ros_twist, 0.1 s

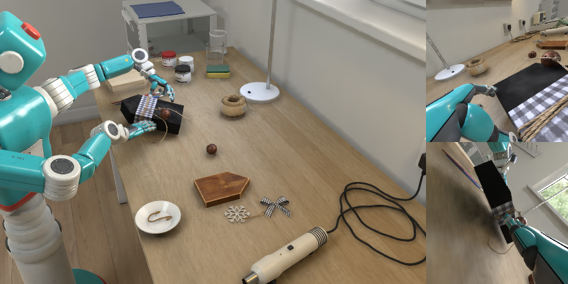R 235 278 19, 7 38 -92, 16 91 39, 19, tips 36 69 49, 16 96 62, 4 101 67, -11 96 64, -27 82 55. L 198 481 57, 24 -57 -78, -92 -39 0, 63, tips 8 7 81, 16 -70 82, 4 -70 83, -6 -26 44, -14 -25 39. Camera 853 -563 708, -33 76 -56, 92 40 -1

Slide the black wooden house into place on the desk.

right_twist: {linear: {x: 0.002, y: -0.008, z: 0.001}, angular: {x: -0.03, y: 0.01, z: 0.00}}
right_gripper: {position: 0.020}
right_thumb: {thumb_x: 0.000, thumb_y: 0.000, thumb_z: 0.000}
right_index: {index_x: 0.000, index_y: 0.000, index_z: 0.000}
right_middle: {middle_x: -0.014, middle_y: -0.004, middle_z: 0.006}
right_ring: {ring_x: 0.000, ring_y: 0.000, ring_z: 0.000}
right_little: {little_x: 0.000, little_y: 0.000, little_z: 0.000}
left_twist: {linear: {x: 0.000, y: 0.000, z: 0.000}, angular: {x: 0.00, y: 0.00, z: 0.00}}
left_gripper: {position: 0.053}
left_thumb: {thumb_x: 0.000, thumb_y: 0.000, thumb_z: 0.000}
left_index: {index_x: 0.000, index_y: 0.000, index_z: 0.000}
left_middle: {middle_x: 0.000, middle_y: 0.000, middle_z: 0.000}
left_ring: {ring_x: 0.000, ring_y: 0.000, ring_z: 0.000}
left_little: {little_x: 0.000, little_y: 0.000, little_z: 0.000}
